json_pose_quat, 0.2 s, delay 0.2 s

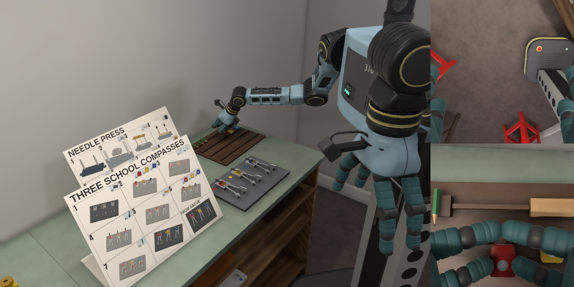R 395 -615 47, 33 -38 -86, -75 -67 1, 0, tips 19 -7 108, 19 7 108, -19 16 109, -19 -15 109. L 352 447 468, 0 0 -100, 0 -100 0, 112, tips 19 66 131, 19 -66 131, -19 -66 131, -19 66 131. Base. Camera 622 794 814, -12 -85 -51, -98 17 -5
{"right": {"position": [0.395, -0.615, 0.047], "rotation": [0.109, 0.882, -0.394, 0.236], "gripper": 0.000, "thumb": [0.019, -0.007, 0.108], "index": [0.019, 0.007, 0.108], "middle": [-0.019, 0.016, 0.109], "ring": [-0.019, -0.015, 0.109]}, "left": {"position": [0.352, 0.447, 0.468], "rotation": [0.001, 1.000, 0.000, -0.001], "gripper": 0.112, "thumb": [0.019, 0.066, 0.131], "index": [0.019, -0.066, 0.131], "middle": [-0.019, -0.066, 0.131], "ring": [-0.019, 0.066, 0.131]}, "base": [0.000, 0.000, 0.000]}

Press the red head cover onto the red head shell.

{"right": {"position": [0.397, -0.600, 0.054], "rotation": [0.108, 0.882, -0.394, 0.236], "index": [0.019, 0.006, 0.108], "middle": [-0.019, 0.013, 0.107], "ring": [-0.019, -0.012, 0.107]}}
